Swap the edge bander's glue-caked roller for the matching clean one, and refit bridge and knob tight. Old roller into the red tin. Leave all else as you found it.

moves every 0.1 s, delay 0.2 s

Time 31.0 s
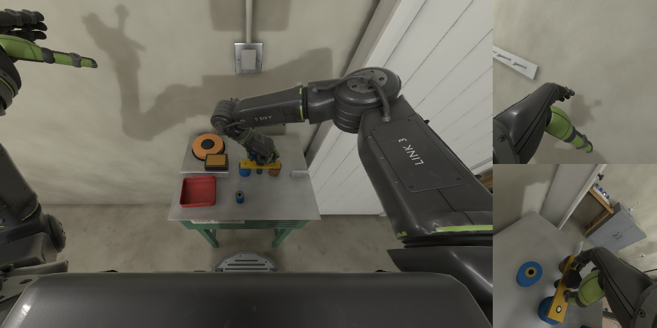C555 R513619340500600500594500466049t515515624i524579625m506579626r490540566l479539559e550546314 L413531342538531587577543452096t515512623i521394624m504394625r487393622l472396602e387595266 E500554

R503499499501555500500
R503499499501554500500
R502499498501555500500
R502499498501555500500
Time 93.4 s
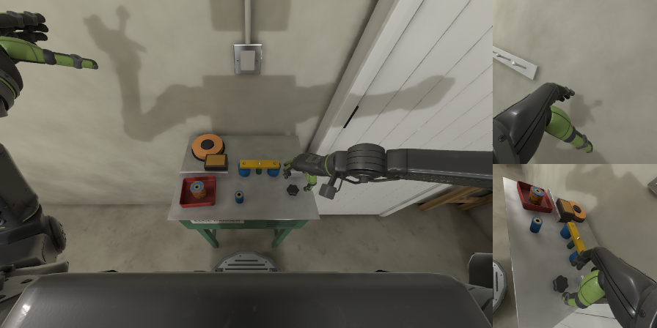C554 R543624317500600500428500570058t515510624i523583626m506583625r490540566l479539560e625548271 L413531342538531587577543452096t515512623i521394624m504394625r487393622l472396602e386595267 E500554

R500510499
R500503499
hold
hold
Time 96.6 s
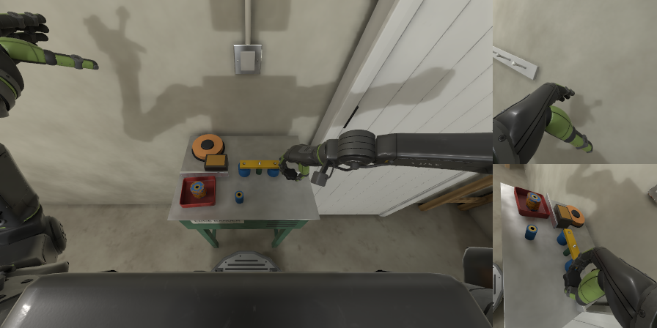C555 R531614327500600500428500570030t515523624i525568625m506568625r490541558l479540552e618542282 L413531342537531587577543452096t515512623i521394624m504394625r487393622l472396602e386595266 E500554

R465500525
R468500523r500501499l500501499
R476500518
R485500512
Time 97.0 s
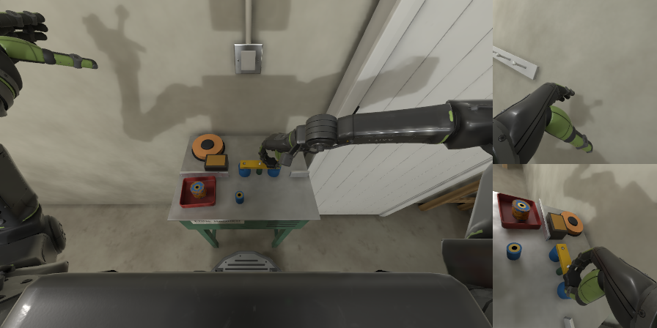C555 R518615337500600499428501570030t515523624i525568625m506568625r490541557l478541551e604541297 L413531342538531587577542452096t515512623i521394624m504394625r487393622l472396602e386595266 E500554

R493499506r499502499
hold
hold
hold
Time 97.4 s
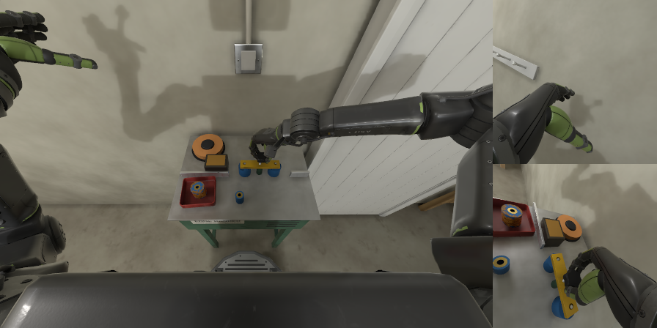C555 R513615340500600500429500570030t515523624i525568625m506568625r490543556l478542551e600542300 L413531342538531587577542452096t515512623i521394624m504394625r487393622l472396602e387595266 E500554

R500499499
R500499499
hold
R500502497
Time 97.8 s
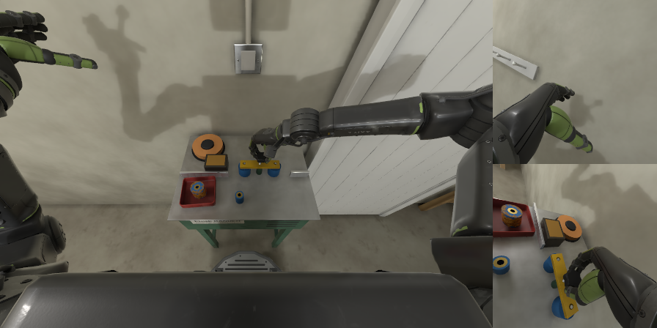C555 R513615340500600500429500570030t515523624i525568625m506568625r490543556l478542551e600542300 L413531342538531587577543452096t515512623i521394624m504394625r487393622l472396602e386595266 E500554

R499505496500500499500
R499506497
R500505498
R501503499
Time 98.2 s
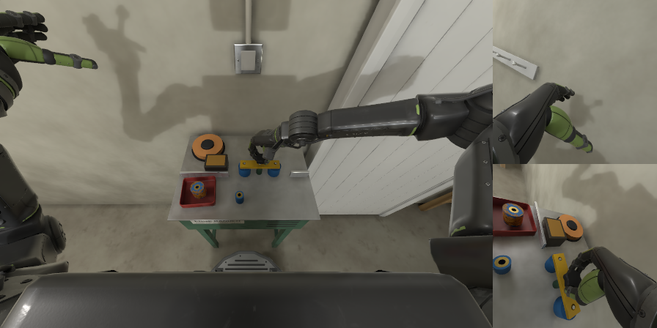C555 R512617339501600500429501570030t515523624i525568625m506568625r490543556l478542551e599543301 L413531342538531587577542452096t515512623i521394624m504394625r487393622l472396602e386595266 E500554

hold
hold
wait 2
R500500499500520500500t505539484i496479493m500481492e495514504
R500500499500541500500t504531489i496483495m500484494
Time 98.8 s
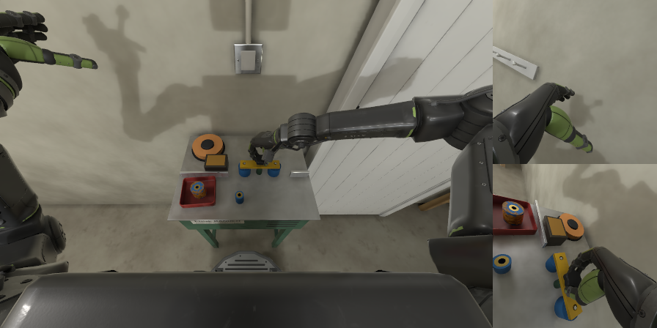C555 R512618340501600500429501570030t515523624i525567625m506568625r490543556l478542551e599544301 L413531342538531587577543452096t515512623i521394624m504394625r487393622l472396602e386595266 E500554

R500500500500551500500t503523493i497487496m500488496
R499500501500552500500t503519495i497489497m500490497e462506520
R499499501501553499500t503518496i498490497m501491497
R500499501501553499500t503521495i498489498m501490497
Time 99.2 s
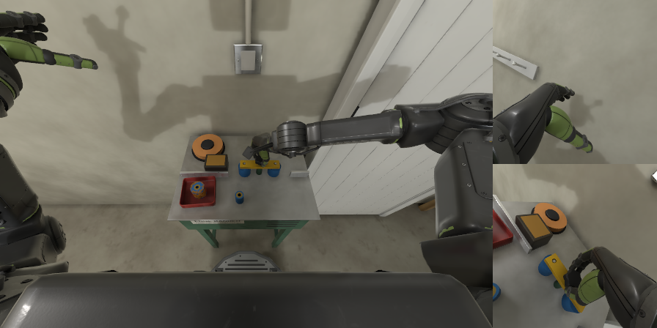C555 R512618340500600499488501599031t515522624i524567625m506568625r490543556l478542551e590550307 L413531342538531587577543452096t515512623i521394624m504394625r487393622l472396602e386595266 E500554

R500499501500552499500t504527493i498487497m500488496
R500499501500552499500t505532490i498485496m500485495e454503512
R500499501500552499500t506533489i498485495m499485494e455491510
R501499501501553499500t507532490i498486495m500485494e455480506 Le500500499
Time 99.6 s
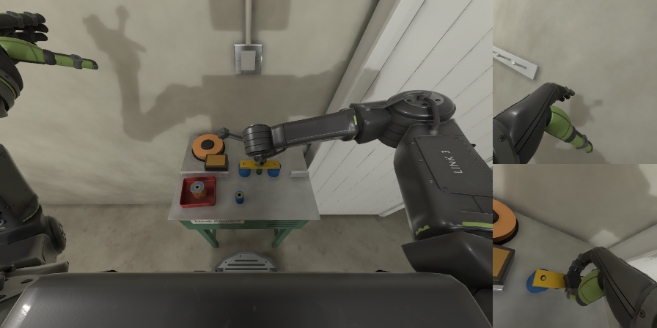C555 R512618340500600499562501579031t513521624i524566626m506568625r490543556l478542551e571553313 L413531342538531587577543452096t515512623i521394624m504394625r487393622l472396602e386595266 E500554

R501499501501553500500t507530490m500486494e458478503
R501499501501553500500e466484500
R501499502501553500500t507528492i497487496m500486495e473495499
R502499502501552500500e481502499
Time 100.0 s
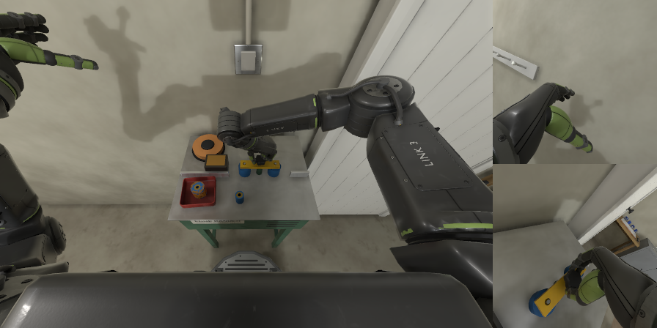C554 R513619341500600500598501522030t513522624i524567625m507569625r490543556l478542551e555546315 L413531342538531587577542452096t515512623i521394624m504394625r487393622l472396602e387596266 E500554

R502499502501553500500t508528492i497486496
R502499502501553500500t508527492
R502499502501553501500
R502499501501553501500
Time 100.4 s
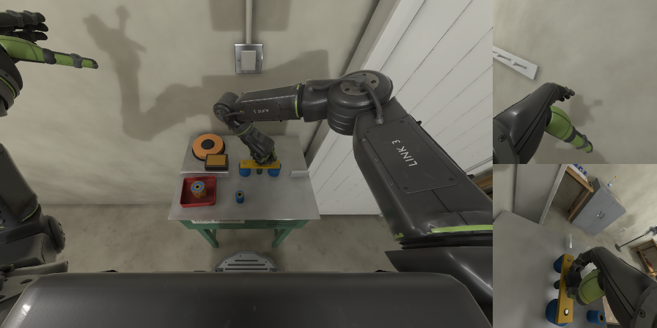C554 R513618341500600500585500447031t513523624i524568626m507570626r490543556l478542551e550549315 L413531342538531587577543452096t515512623i521394624m504394625r487393622l472396602e387595267 E500554

R502499501501552500500t507524493
R502499501501553500500
R503499501501553500500
R503500500501553500500
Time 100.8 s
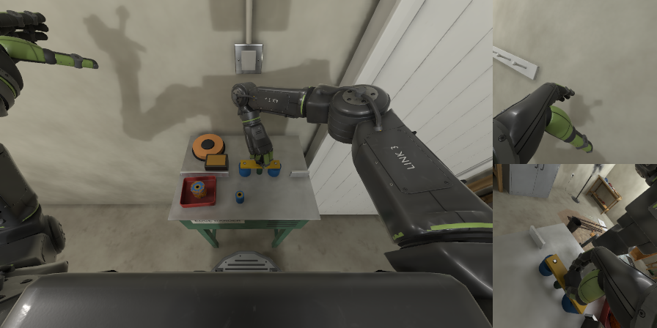C554 R513618340500600500524500403031t515523624i524568626m507570626r490543556l478542551e558553315 L413531342538531587577542452096t515512623i521394624m504394625r487393622l472396602e387595267 E500554

R503500500501554500500t505525492
R502500500501554501500
R502500499501553500500t505527492i498483495m499484494
R502500499501553500500
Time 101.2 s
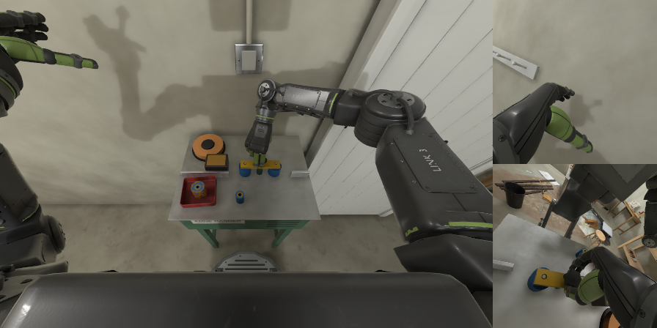C555 R513618340501600500440501420031t517523624i524568626m507569625r490543556l478542551e577554311 L413531342538531587577542452096t515512623i521394624m504394625r487393622l472396602e387595266 E500554

R502500499501553500500t504528491
R502500498501551500500
R502499498500533501500
R502499498500513501500t503527491i497484495
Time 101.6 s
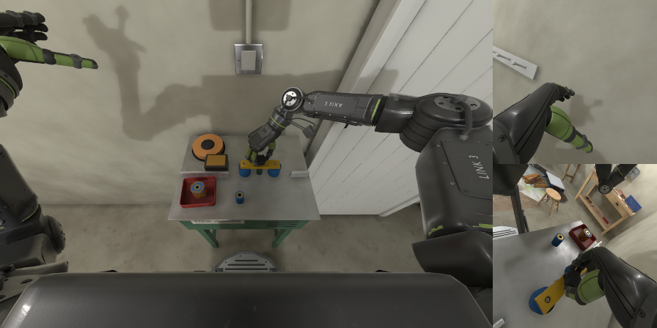C555 R513618340501600500403501476030t517523624i524568626m506569625r490543556l478542551e594548304 L413531342538531587577542452096t515512623i521394624m504394625r487393622l472396602e387595266 E500554

hold
hold
Rt502522494i498487497m500488496
R502500499500499500500t501509499i499495499m500495499
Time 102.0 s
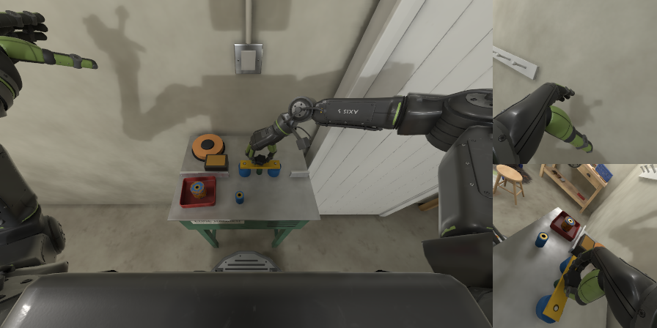C555 R513618339500600500400500496031t517523624i524568626m506569625r490543556l478542551e596547303 L413531342538531587577542452096t515512623i521394624m504394625r487393622l472396602e386595266 E500554

R502500499500498500500t500499500i500501500m500501500
R502500499500495499500t500497500i500503500m500503500
R502500500500479500500t500496500i500505500m500505500
R501500502500462501500t499492500i500510500m500509500r500499502l500499501
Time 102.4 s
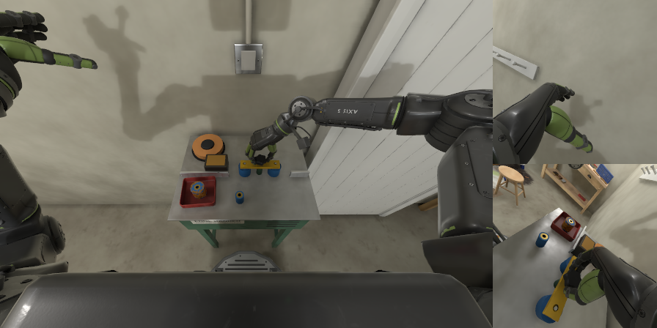C555 R513618340501600500400501492035t517521624i524570626m506571626r490543556l478542551e595548303 L413531342538531587577543452096t515512623i521394624m504394625r487393622l472396602e386595266 E500554

R501499502500451501500t499494500i500508499m501509499r500498506l501498505
R500498501500446500500t499497500i500504500m501506500r500498504l500498504
R499498500500445500500t499500500m501500500r500498506l501498504
R499498500500444500500m500498500r500499505l501499505
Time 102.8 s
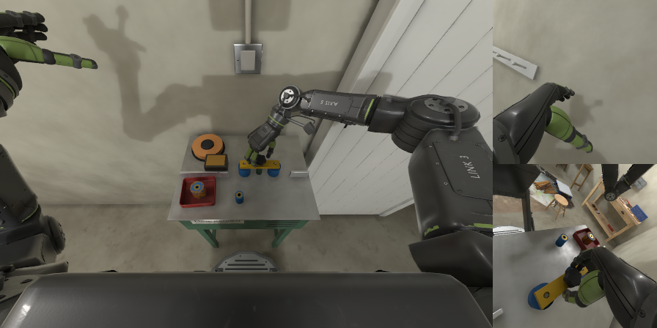C555 R513618340500600500435500424051t516514624i524579626m506581625r490541560l478540555e581554310 L413531342538531587577542452096t515512623i521394624m504394625r487393622l472396602e386595266 E500554

R500498500500444500500
R501498500500444500500
R501498500500445499500r500500501
R501498500501445499500r500500501e466489500
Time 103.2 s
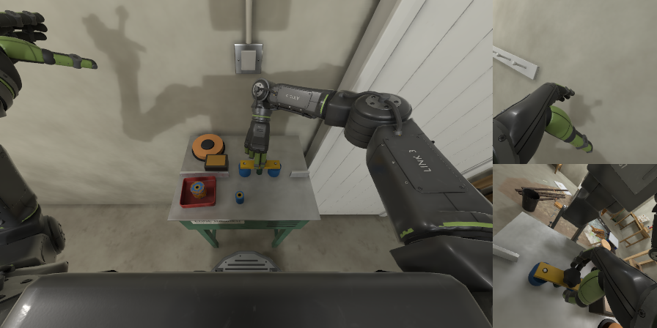C555 R513618340499600499502500400049t515515624i524578626m506579625r490540565l479539559e560555314 L413531342538531587577542452096t515512623i521394624m504394625r487393622l472396602e387595266 E500554

R500499500501445500500
R500499500501444500500e482481499
R501499499500445500500
R501498499500445500500e497478499
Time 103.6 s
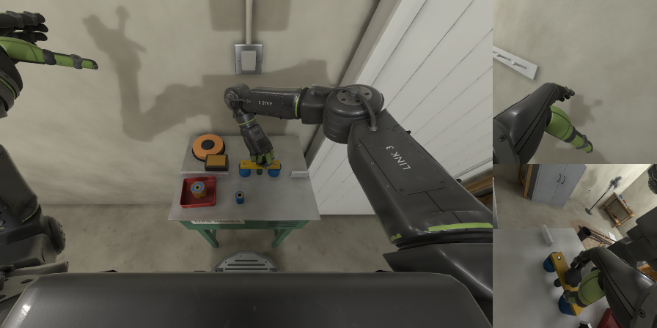C555 R512618340500600500581500442049t515515624i524578626m506579625r490540566l479539559e549549314 L413531342538531587577543452096t515512623i521394624m504394625r487393622l472396602e387595266 E500554

R501499499500445500500
R501499498500446500500
R501499497500446500500
R500499498500445500500
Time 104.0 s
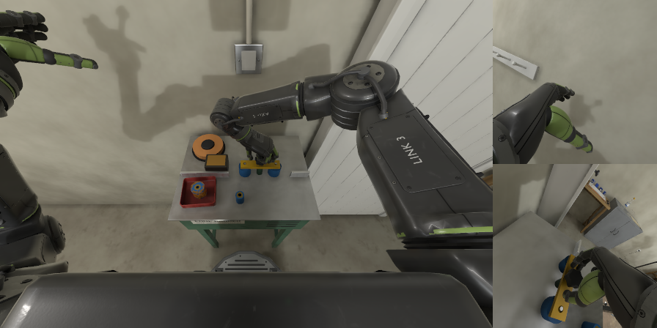C555 R512618340500600500598500521049t515515624i524578626m506579625r490540566l479539559e552540314 L413531342538531587577543452096t515512623i521394624m504394625r487393622l472396602e387595266 E500554

R501499498499445500500e529488497
R501499497499446500500e541500497
R502499497500446501500e548505494
R502500498500445501500
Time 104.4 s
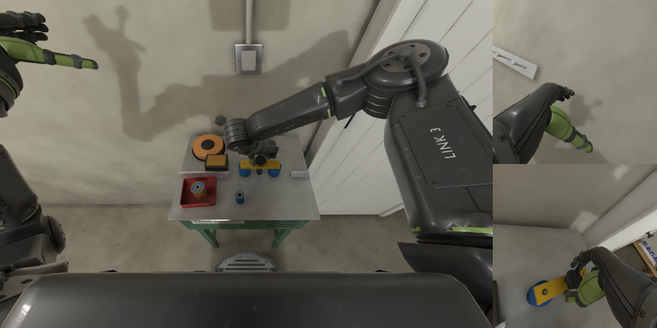C555 R512618340500600500559500581049t515515624i524578626m506579625r490540566l479539559e565535313 L413531342538531587577542452096t515512623i521394624m504394625r487393622l472396602e387595266 E500554

R501499498500445501500
R501499498500445500500
R502499499500446500500
R502499500499449501500e524485485
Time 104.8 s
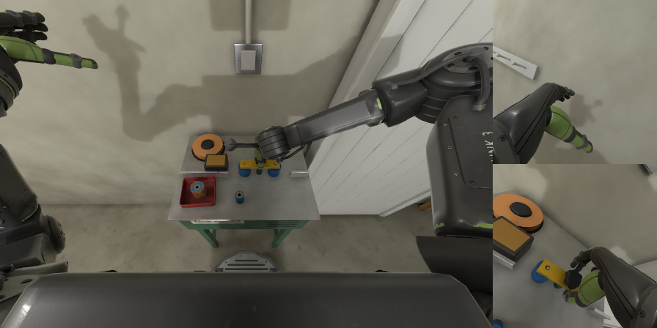C555 R512618339501600500480500598049t515515624i524578626m506579625r490540566l479539559e584534307 L413531342538531587577543452096t515512623i521394624m504394625r487393622l472396602e386595266 E500554

R502499501500468501500
R501498501500488501500
R501499500
R501499500500501501500
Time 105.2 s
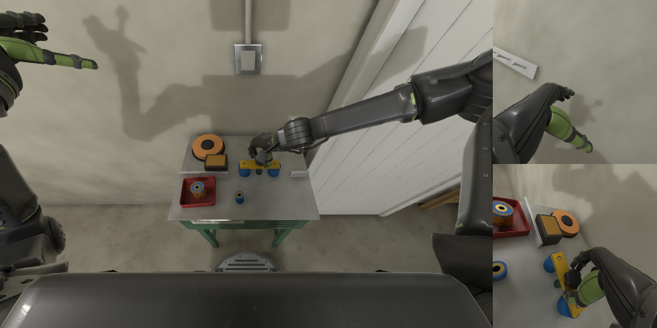C555 R512618339501600500436500577049t515515624i524578626m506579625r490540566l479539559e591529303 L413531342538531587577543452096t515512623i521394624m504394625r487393622l472396602e386595266 E500554

hold
hold
hold
hold
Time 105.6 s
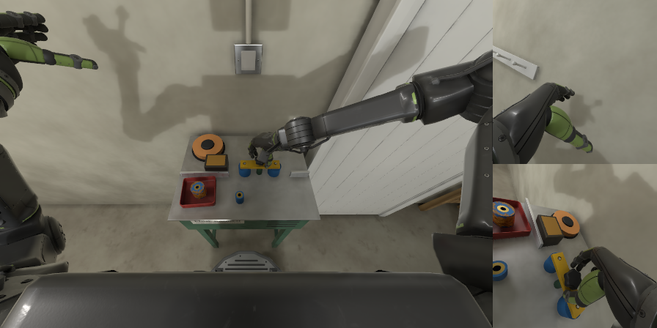C555 R512618339500600500436500577049t515515624i524578626m506579625r490540566l479539559e591530303 L413531342538531587577542452096t515512623i521394624m504394625r487393622l472396602e386595266 E500554

hold
R502499499
hold
R501499499
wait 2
R501499500t500511500i500488499m500490500
